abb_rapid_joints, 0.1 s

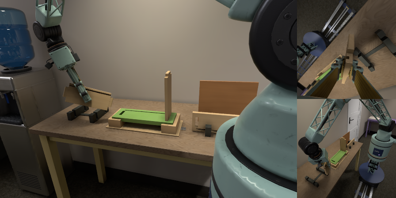R joints 25 53 84 -13 62 -55, 717 -396 150, -37 -5 -93, 58 -79 -19, 12. Torso joints 157. Camera 168 299 431, 30 -89 -34, -95 -30 -5
MoveAbsJ [24.9,53.0,84.4,-13.5,62.1,-54.8], vmax, fine, tool0;
g_MoveTo 11.8;
Set_torso [156.6];

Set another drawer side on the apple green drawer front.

MoveAbsJ [28.7,49.7,88.4,-6.9,58.1,-68.8], vmax, fine, tool0;
g_MoveTo 0.0;
